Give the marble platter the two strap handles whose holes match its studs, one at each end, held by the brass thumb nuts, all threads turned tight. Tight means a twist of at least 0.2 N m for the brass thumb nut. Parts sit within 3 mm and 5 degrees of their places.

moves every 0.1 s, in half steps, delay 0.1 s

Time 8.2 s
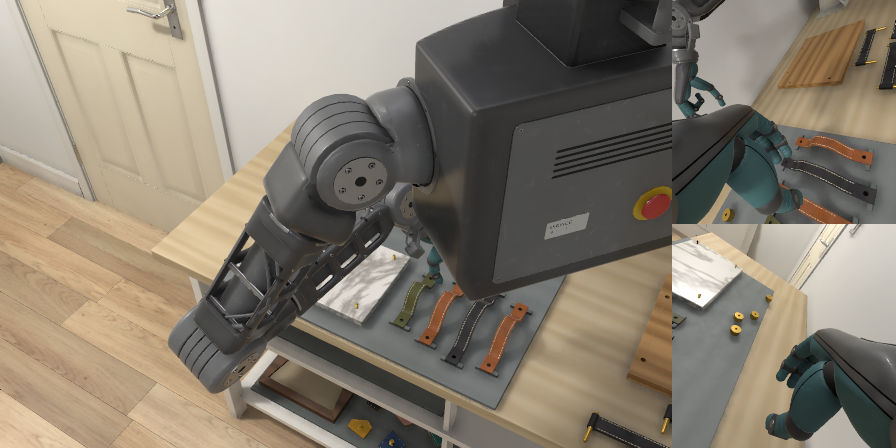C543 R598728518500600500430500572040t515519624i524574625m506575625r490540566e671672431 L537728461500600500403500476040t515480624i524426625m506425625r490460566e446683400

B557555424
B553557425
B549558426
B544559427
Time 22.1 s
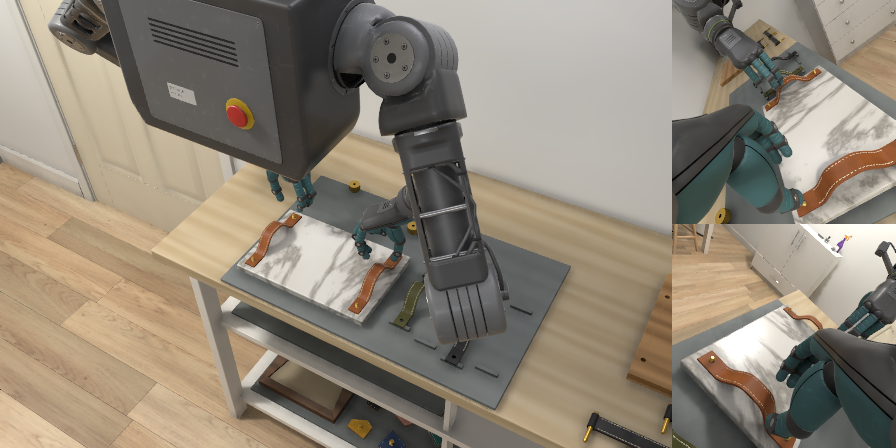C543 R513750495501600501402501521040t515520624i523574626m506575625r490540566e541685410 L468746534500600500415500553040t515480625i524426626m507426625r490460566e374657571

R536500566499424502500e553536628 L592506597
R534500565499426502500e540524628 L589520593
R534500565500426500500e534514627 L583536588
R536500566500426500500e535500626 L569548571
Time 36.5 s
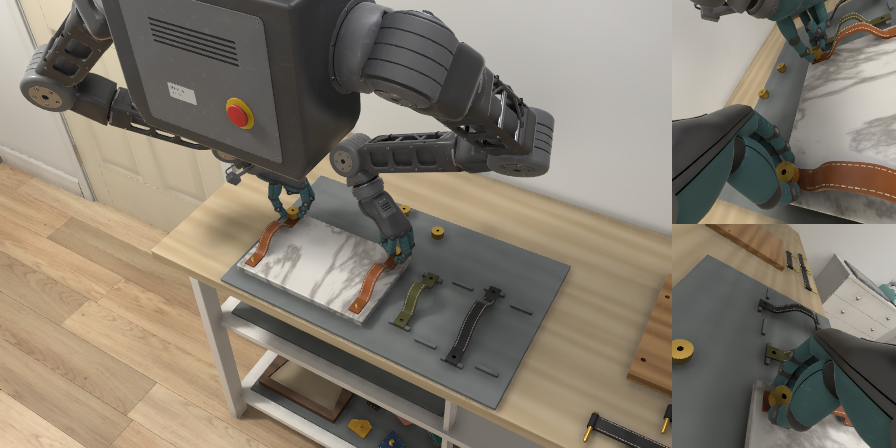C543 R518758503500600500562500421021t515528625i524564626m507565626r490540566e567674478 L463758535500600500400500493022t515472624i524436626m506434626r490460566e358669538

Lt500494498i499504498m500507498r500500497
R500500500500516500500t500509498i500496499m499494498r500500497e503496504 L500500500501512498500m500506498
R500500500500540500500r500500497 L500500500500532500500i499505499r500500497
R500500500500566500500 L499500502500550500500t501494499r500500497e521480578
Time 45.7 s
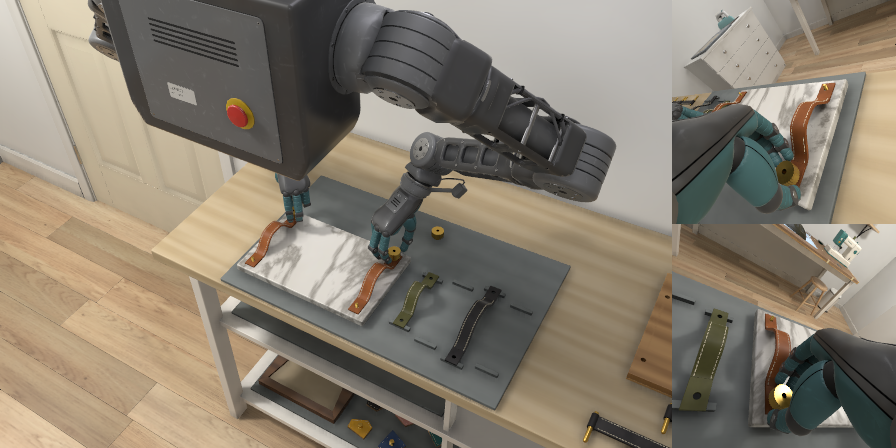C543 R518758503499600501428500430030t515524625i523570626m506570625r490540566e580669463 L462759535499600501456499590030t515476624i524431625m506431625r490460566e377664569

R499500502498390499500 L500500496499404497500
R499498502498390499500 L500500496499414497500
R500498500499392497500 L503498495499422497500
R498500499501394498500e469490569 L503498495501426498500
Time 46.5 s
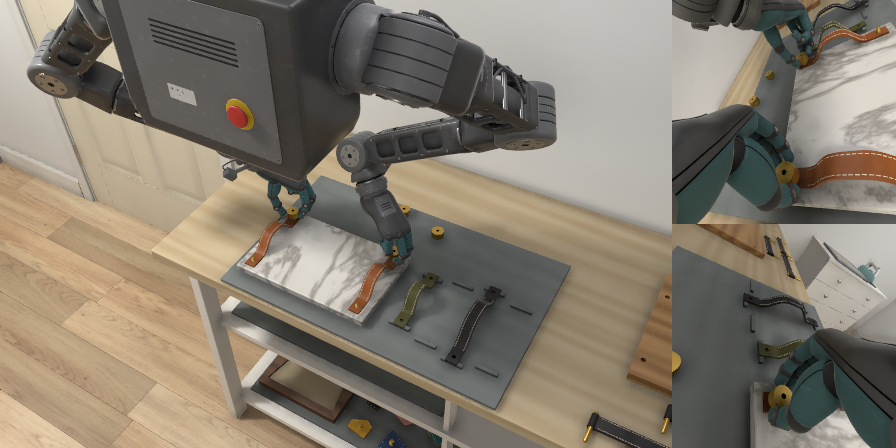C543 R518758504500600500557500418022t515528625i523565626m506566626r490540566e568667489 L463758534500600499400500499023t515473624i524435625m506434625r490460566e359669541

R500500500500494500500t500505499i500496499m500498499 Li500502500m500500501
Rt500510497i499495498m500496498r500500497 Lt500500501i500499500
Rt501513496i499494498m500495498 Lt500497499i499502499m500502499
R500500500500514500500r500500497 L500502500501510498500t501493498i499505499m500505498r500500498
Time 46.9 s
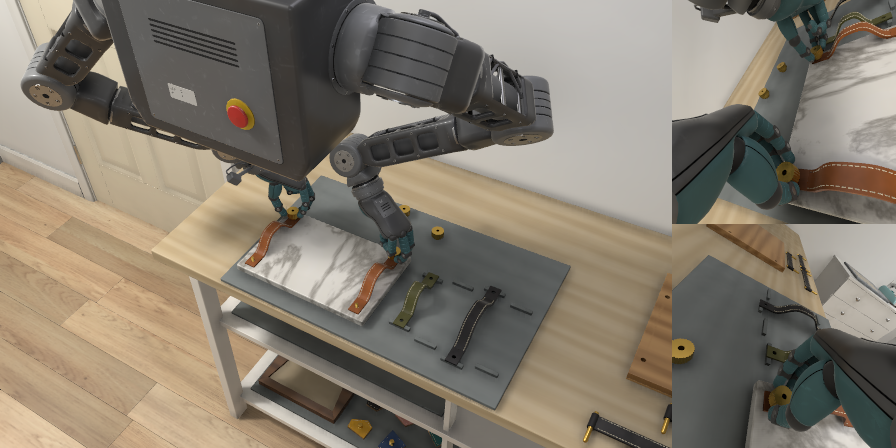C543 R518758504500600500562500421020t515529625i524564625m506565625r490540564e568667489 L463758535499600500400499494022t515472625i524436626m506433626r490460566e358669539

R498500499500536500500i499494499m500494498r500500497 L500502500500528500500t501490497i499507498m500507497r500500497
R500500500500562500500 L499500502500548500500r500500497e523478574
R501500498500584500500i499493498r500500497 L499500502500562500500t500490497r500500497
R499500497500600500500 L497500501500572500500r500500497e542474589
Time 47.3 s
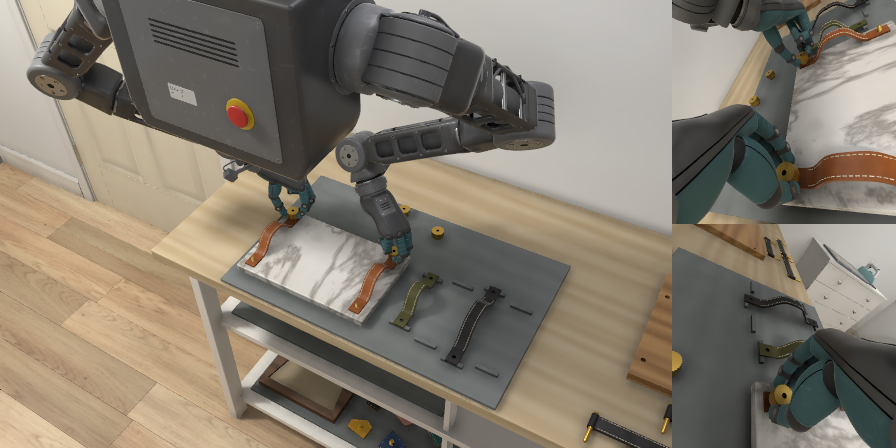C543 R518758504500600500535500406019t515530624i524564626m506565625r490540561e571668483 L463759534500600500401500517019t516471624i524437625m507436625r490460563e363666552

R501500498500608500500t500512497r500501497 L499500502502580501500r500500497
R499500497502612501500 L499500502502586501500
R498500499502612501500e536496417 L499500502499596502500t499490498m499505499r500499497
R498500499500612500500i499495499r500501498 L501500503499606502500
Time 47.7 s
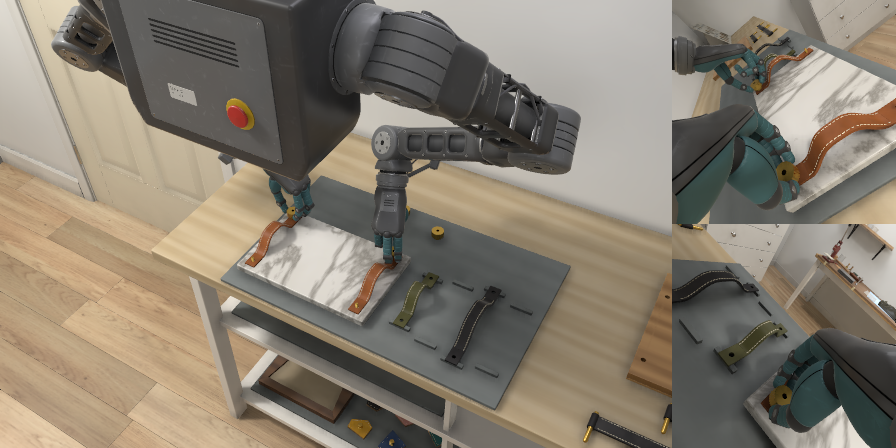C543 R518758503500600500459500409020t515529624i524563625m506564625r490541557e578669467 L462759534500600501427499568019t516470624i524437625m507435625r490459559e374662567

R498500499500614500500 L502500501499616502500
R498500499500618500500 L502500501499622502500m500505498r500499498
R500500500500620500500 L502500501501626503500
R500500500502620501500 L503500499501626503500
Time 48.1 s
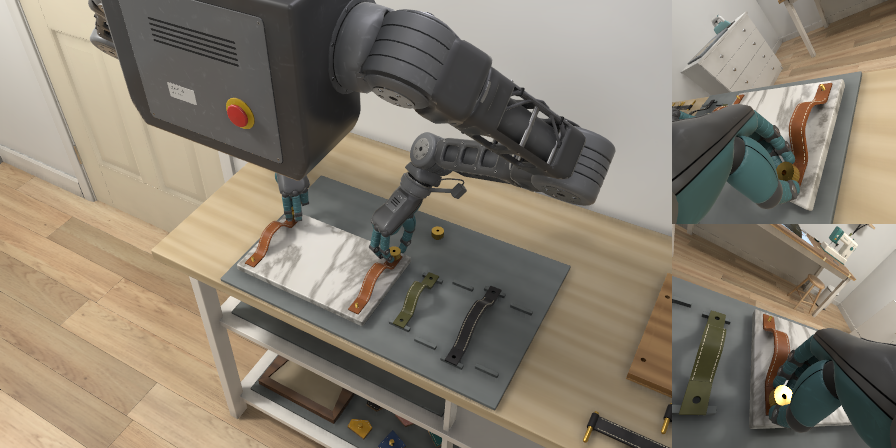C543 R518758503500600499405500468020t515529624i524563626m506564625r490542556e583667446 L462759535501600500500500600019t516471624i524437625m506436625r490458556e393667574

R500500500503610499500e510476411 L503500499501616503500
R500500500500598500500 L503500499501604503500
R499500502500588500500 L503500499502594501500
R499500502502582501500 L504500497502590501500e577496508
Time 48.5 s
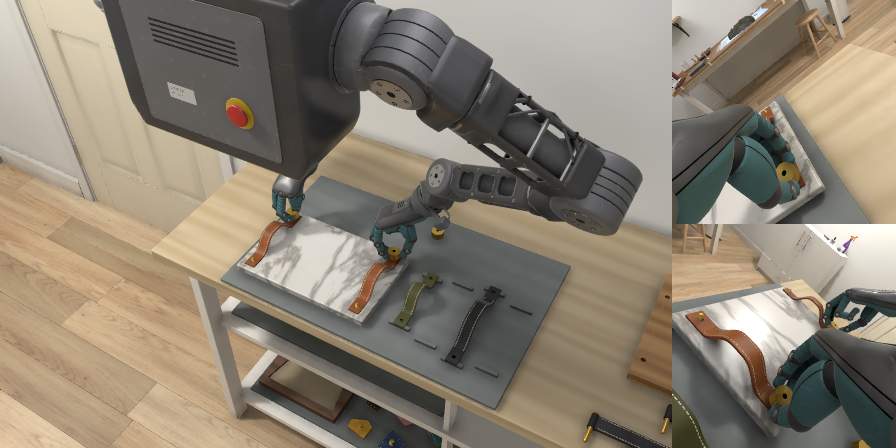C543 R519759503500600499409500542019t514530624i524563626m506565625r490542556e583664430 L462759535500600500571500571019t516471624i524438625m506436625r490458556e411669576

R497500501502580501500 L504500497501586503500
R497500501500578500500 L504500497501586503500e572490505
R497500501501578498500t502512497i499494498r500501500 L502500496500584500500
R498500504501578498500 L502500496500584500500
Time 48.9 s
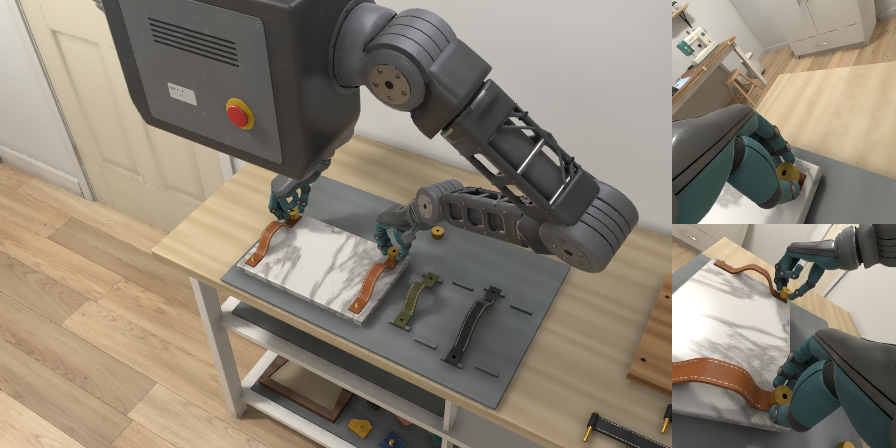C543 R518759502499600500446500584019t514529624i524563626m506565625r490542556e572669413 L462759535500600500598500517019t516471624i524438625m506436625r490458556e425667578

R499500502501576498500t502509498i499496499m500495499 L502500496502584501500t498492498i499504499m500503499r500499500
R501500503500568500500t500503500i500499500m500499500e388530438 L502500496502578501500t499497500i500501500m500501500r500499500
R500500500500552500500t500499500i500502500m500501500r500499500 L500500496500562500500t500501500i500499500m500499500r500501500
R500500500499512497500t500497500i500503500m500503500 L500500496500514500500t500503500i500497500m500497500r500501500
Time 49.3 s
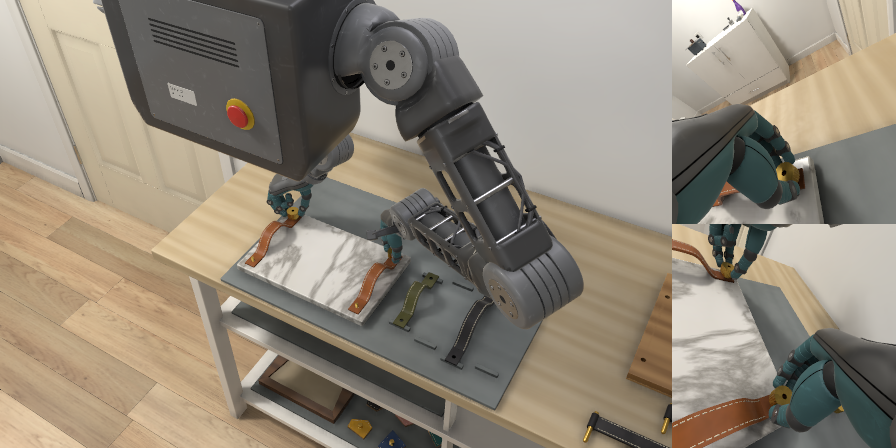C543 R518759502499600500493500600021t514528625i524563626m506565626r490543556e550675400 L462759535500600500593500463021t516472625i524437625m506435625r490457556e433664577

R500500500499472497500t500496500i500505500m500505500 L502500496500466500500t500504500i500496500m500496500
R504500500501444498500t500496500e586480542 L503500499500434500500
R502500501500432500500t500498500i500504500m500501500r500499503e595474555 L502500501500424500500t500501500i500497500r500500502
R498500499499426502500r500499505 L497500501500420500500t499500500m500499500r500501505
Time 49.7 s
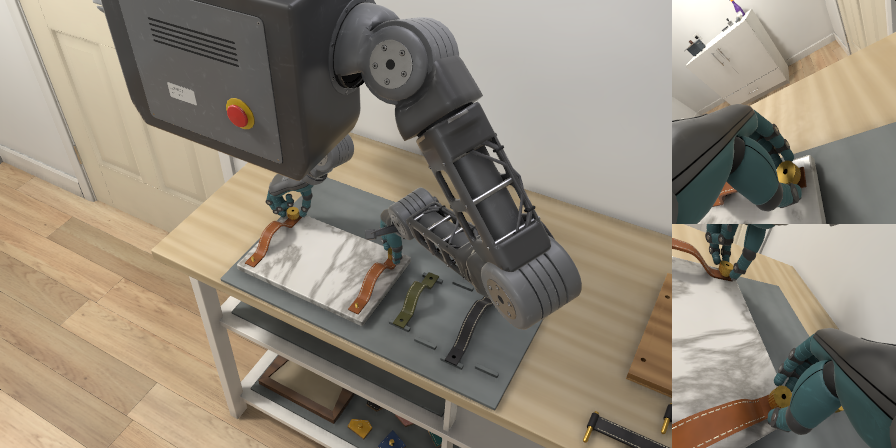C543 R519759502501600500472500596030t514524625i524568626m506570626r490542556e563672407 L463759535500600500599500487028t516476625i524433625m506431625r490458556e428667577

R502500501499424502500t501500500i500501500r500500507 L499500502501418498500r500501506
R504502500500424500500r500499506 L501500503499418497500i500499500r500501506
R503500499499424502500r500499505e562472586 L500500500498420499500r500501505
R501500498499420502500 L497500501498416499500
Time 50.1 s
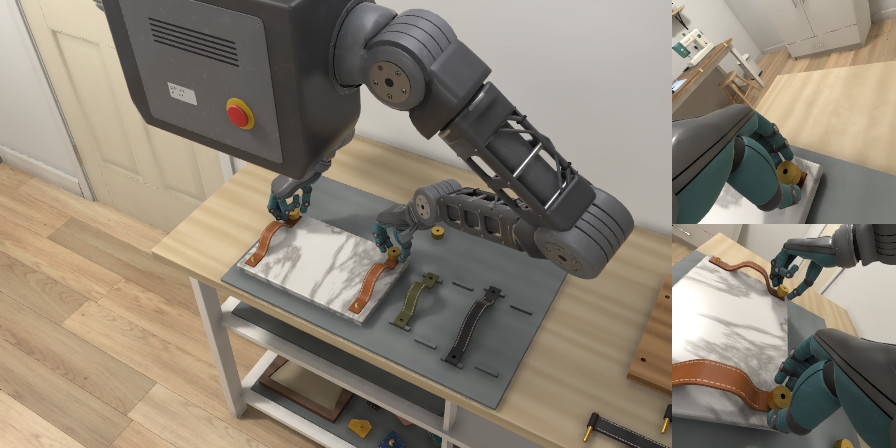C543 R519759503501600501427500568031t515524625i524570626m506569626r490541564e580665424 L463759535500600500590500543030t515476625i524431625m506431625r490459563e416668577

R503500499499414502500 L500500500498412499500r500500502
R500500500499406502500 L497500501499406497500e423494497
R497500501499394502500 L498500499501394498500
R496500503499384502500 L497500501500382500500
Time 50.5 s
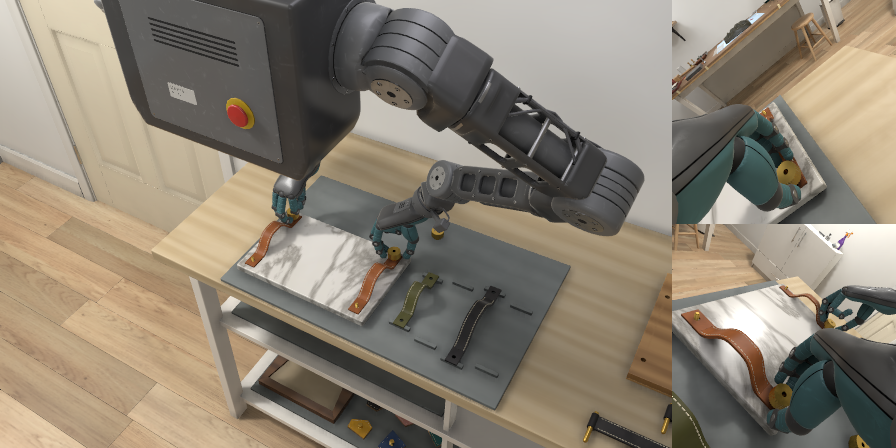C543 R519759503500600501401500513031t515524625i524570626m506569626r490540566e584665441 L462759535500600500545500589030t515476625i524431625m506431625r490460566e400667576

R496500503498378499500 L498500499498376499500
R497498501498378499500 L498500499499378497500
R499498502498384499500 L498500499500384496500e407474471
R502500501498390499500 L499500497500392496500
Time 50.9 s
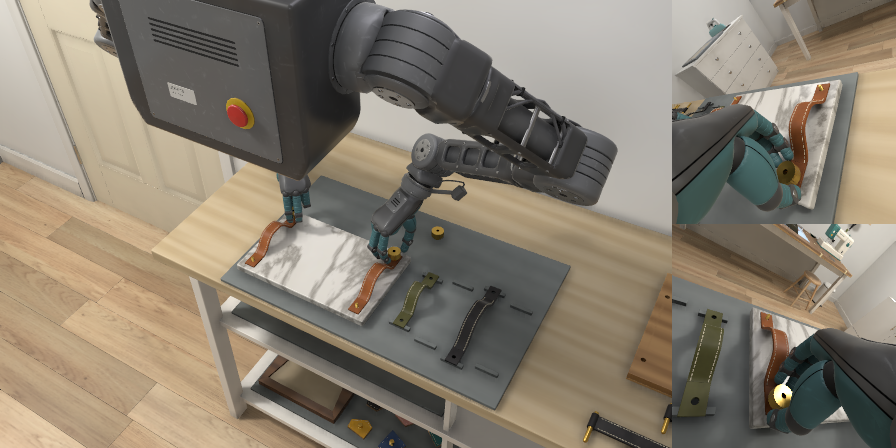C543 R518758503500600501425500434031t515524625i524570626m506569626r490540566e580669461 L462759535499600500461499592030t515476625i524431625m506431625r490460566e379663570

R501500503498392499500 L499500497499402497500
R499500502498392499500 L500500496499414497500
R497500501500394500500e466494579 L501500494499422497500
R498500499501396498500 L503498495499426497500
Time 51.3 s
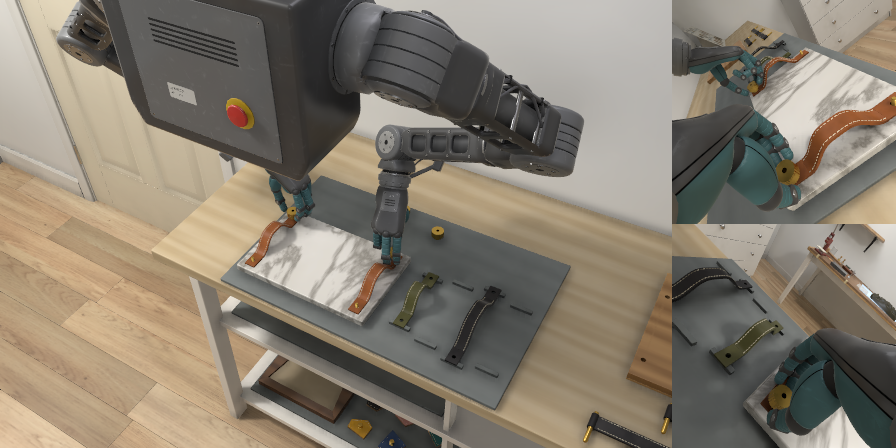C543 R518758503499600500491500400031t515524625i524570626m506569626r490540566e573669478 L462759535499600500412499547030t515476625i524431625m506431625r490460566e367663561

R500500500501402498500t500507500i500494500m500494500 L502500496501428498500t500494500i500505500m500505500
R498500499498416499500 L501500498500438500500
R499500502498436499500t500506500i500493500m500494500 L499500497500450500500t500494500i500505500m500505500
R499500502500466500500t500503499i499498499m500498499 L500500500503472499500t500499500i500505500m500501500
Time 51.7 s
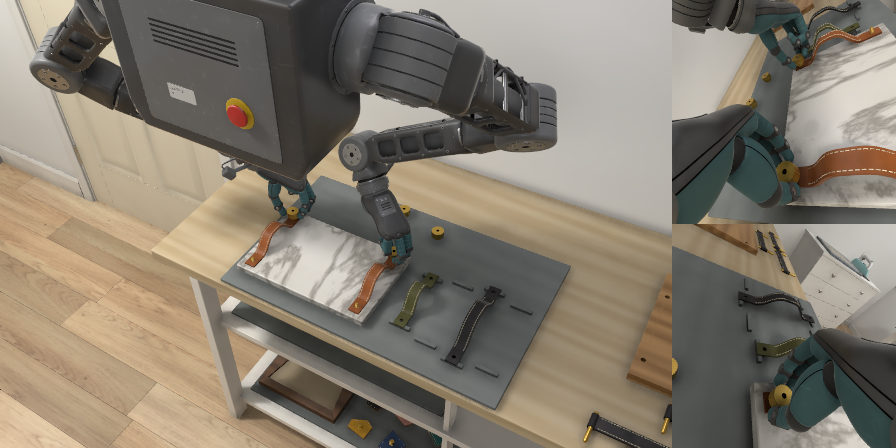C543 R518758503500600500553500416022t516528625i524565626m506565626r490540566e568667488 L462759535500600499400500502022t515472625i524435625m506434626r490460566e359668543

R500500500500488500500t499507498i499497499m500496498r500500499 Lt501495499i499501500m500502499
Rt500511496i499495498m500495497r500500497 Lt502491497i499503499m500505498r500500498
Rt499510497i499496499 Lt502489497m500505498r500500497
R500498500500506500500t499507498i500497499m500496498r500500497 L500500500500504500500t501492498r500500497
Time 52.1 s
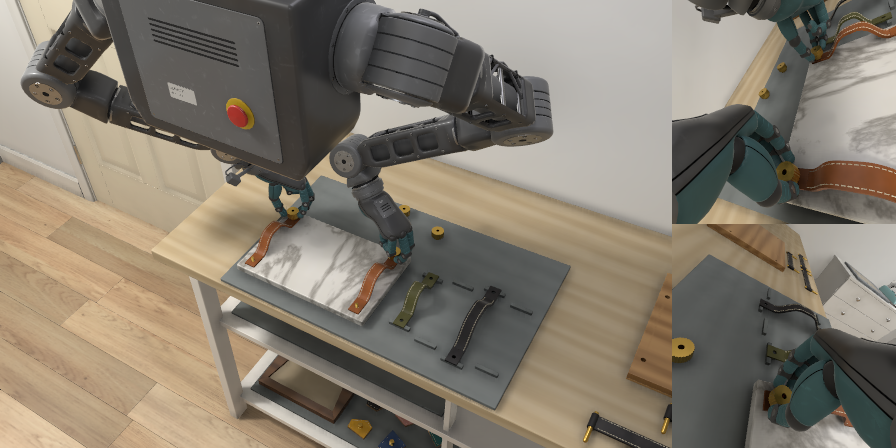C543 R518759503500600500562500421020t516530624i524564625m506565625r490540564e568667489 L462759535500600500400500494020t515470624i524435626m506435626r490460565e359669540

R500498500500528500500r500500497 L503500499500520500500r500500497
R500498500500552500500 L502500501499540502500t501492498r500500497
R500498500500576500500i499497499r500500497 L500500500499558502500r500500497e527478579
R501498498500594500500 L500500500500568500500t500490498i499504499r500500497
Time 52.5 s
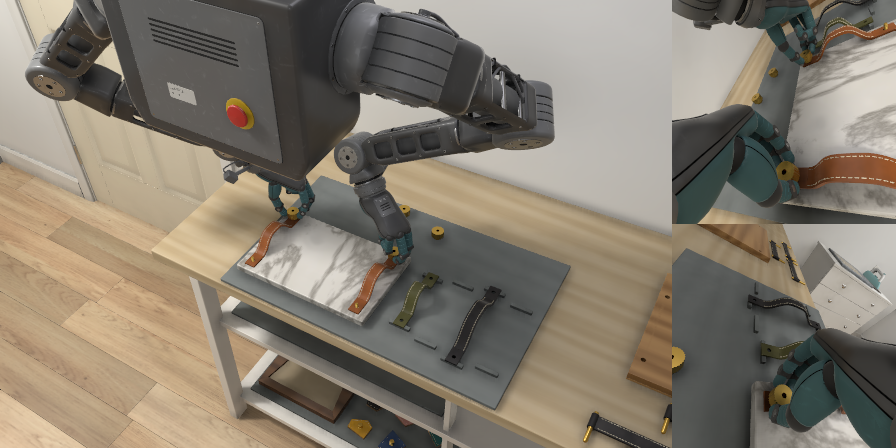C543 R518759504500600500540500409020t515530624i524564625m507566625r490540560e570668484 L462759535500600500401500513020t516470625i524436625m506436625r490459561e362666551

R501500498500606500500 L500500500500576500500t499489497r500499497
R501500498500610500500r500501498 L500500500500582500500t500489497
R501498498500610500500e536498422 L500500500499590502500i499505498r500499498e561494561
R499498497500608500500 L500500500499598502500m500505498r500499499
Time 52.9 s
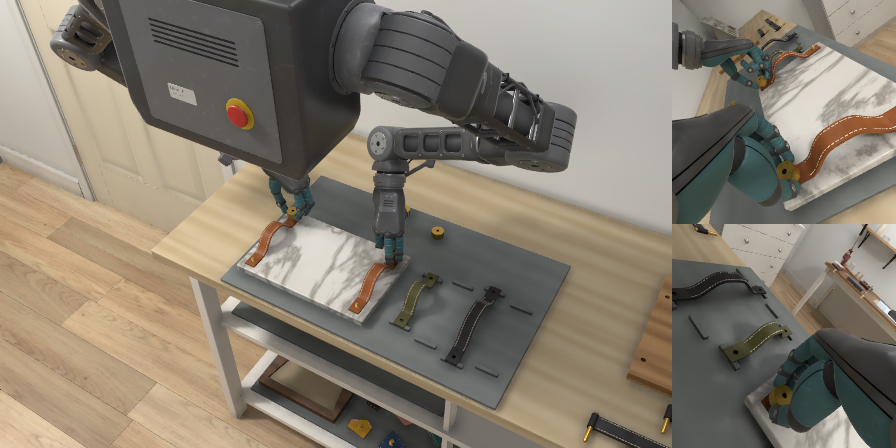C543 R518759503500600500467500406020t515529624i524564625m507566625r490541558e577670469 L462759535500600501422500563019t516470624i524436625m506435625r490459557e373662567

R498500499500610500500r500501499 L501500498499608502500
R498500499502614501500 L501500498500618500500
R498498499502618501500e527480395 L501500498500624500500t499490497r500499499
R498498499500620500500 L501500498501626503500
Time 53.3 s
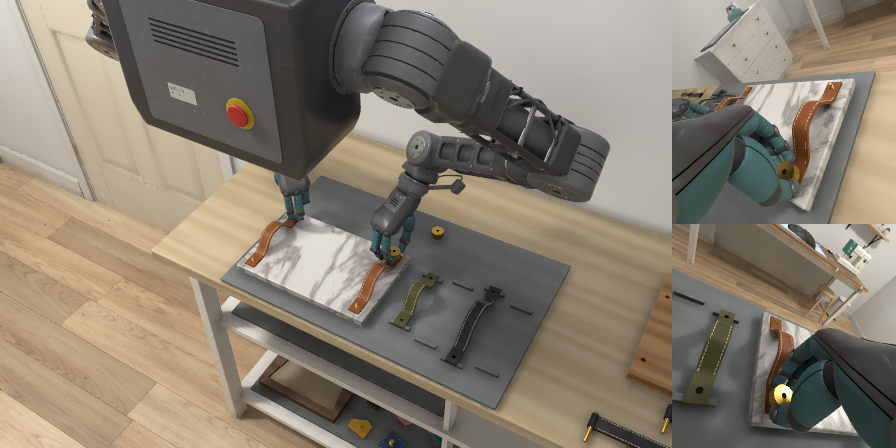C543 R519759503500600500409500458020t515529624i524564625m507566625r490542556e583668449 L462759535501600500489500599019t516470624i523436625m506436625r490458556e390666574

R500500500500616500500 L501500498501622503500
R498500499502604501500 L501500498501608503500e598508514
R500498500503594499500t501508498m499494498r500501500 L501500498501596503500
R500498500500586500500t502510497i499497499 L501500498502590501500
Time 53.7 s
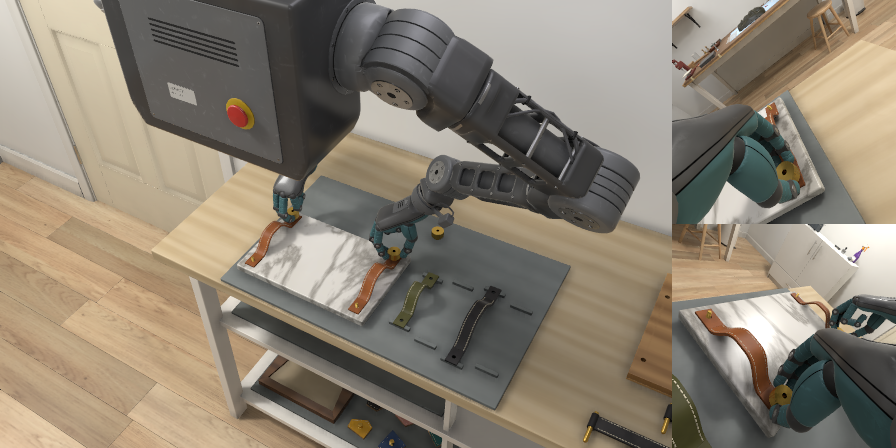C543 R519759503500600500406500535020t514530624i524564625m507566625r490542556e583664431 L462759535501600500565500576019t516471624i523436625m506436625r490457556e410668577

R497498501500580500500t502508498 L501498498502586501500e572494505
R497500501500578500500t501509498i500496499 L501498498502584501500t498488497i500504499m500503499
R497498501500578500500 L501500498502584501500e566488502
R497498501500578500500t501508498i500497499m500495498r500500499 L499500497502584501500
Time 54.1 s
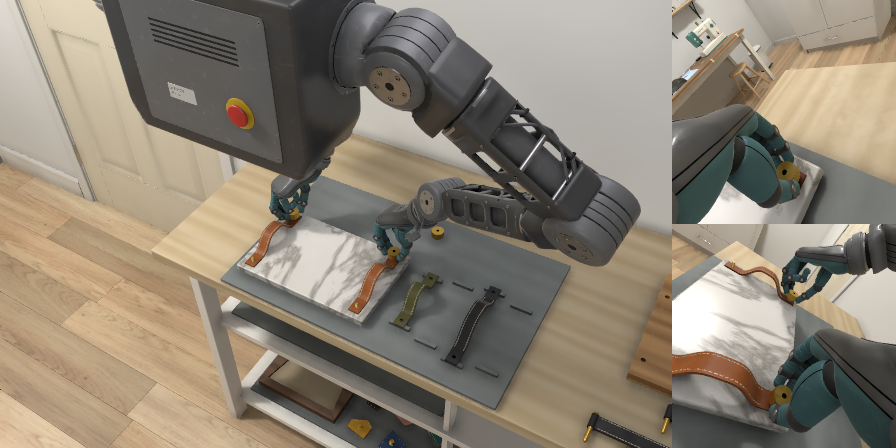C543 R519759503500600499440500580020t515530624i524564625m506565625r490543556e574668416 L462759535500600500597500524019t516470624i524436625m506436625r490457556e424667577

R496498503501578498500t501509497i499497499m500494498 L499500497502584501500
R497500501501574498500t501505499i499498500m500497499 L499500497499578502500t499495499i500502500m500502500
R499500502501562498500t500501500i500500501m499500500r500500501 L499500497499570502500t501500500i499500500m500501500
R500498500t500498500i500502500m500502500 Lt500502500i500498500m500498500
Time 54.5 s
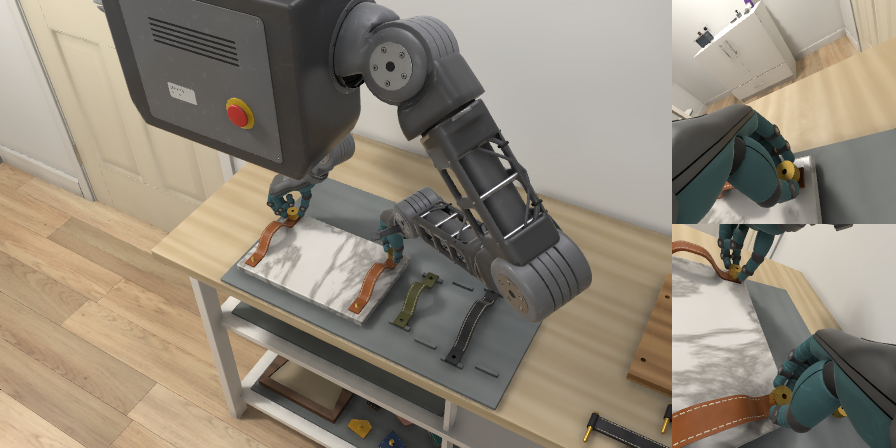C543 R518759502499600500488500599020t514529624i524564625m506566626r490543555e551675401 L463759535500600499595500468020t515471625i524436625m506435625r490457556e434664577

R500500500501492498500t500496500i500504500m500504500 L501500498501488498500t500504500i500496500m500496500
R502500501500458500500 L502500501501446498500m500496500
R502500501500436500500i500503500r500499501e599476553 L501500503500426500500i500498500
R502500501500426500500r500498505 L499500502498420499500t500501500r500502504
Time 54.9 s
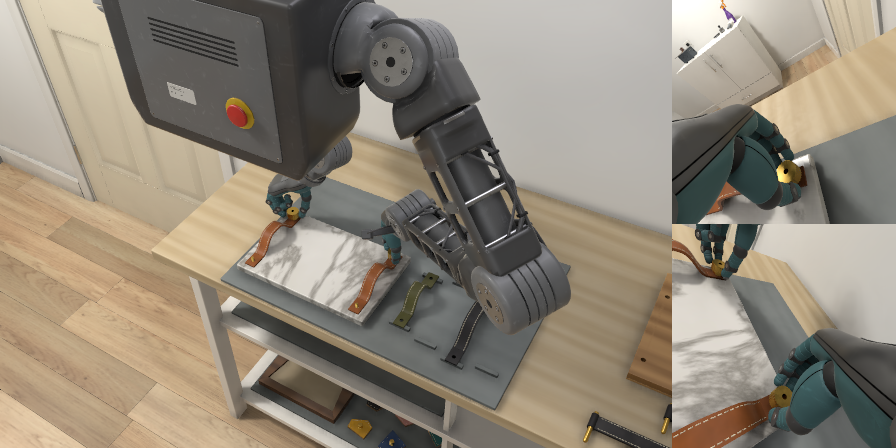C543 R519759502500600500479500598028t514525624i524567625m506569626r490543557e561672405 L463759535500600500598500480028t516475625i524432625m506432625r490457556e429666577

R498502499500424500500t501499500i500501500r500499505 L499500502498420499500r500501505
R504502500500424500500i500501500r500499506e592466588 L500500500500420500500t499501500i500499500m500499500r500501505
R504500497497424501500r500499505 L502500501500418500500r500501506
R504500497497422501500 L498500499498418499500r500501505e440500503
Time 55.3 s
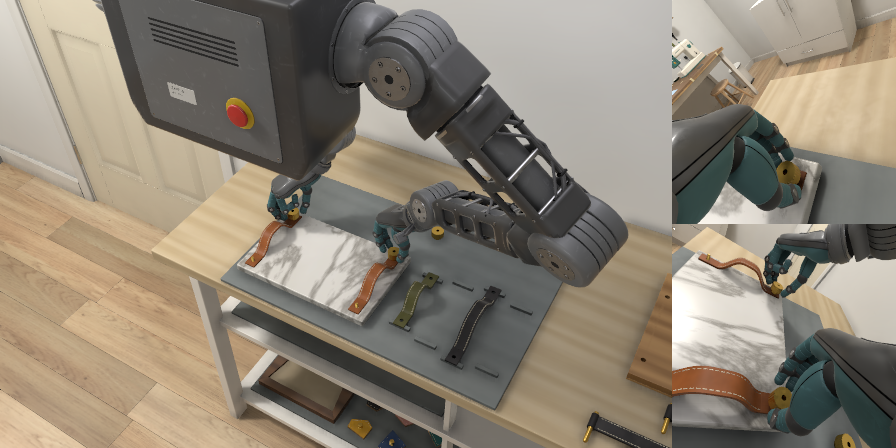C543 R519759503501600501432500573030t515524624i524569625m506570626r490541563e579666422 L463759535500600500593500536029t515475625i524431625m506431625r490458561e419668577

R502500501499416502500 L497500501499414497500r500501504
R502500501499412502500r500500501 L499500502501410498500
R498500499499402502500 L498500499498400499500
R498500499499388502500 L498500499498388499500
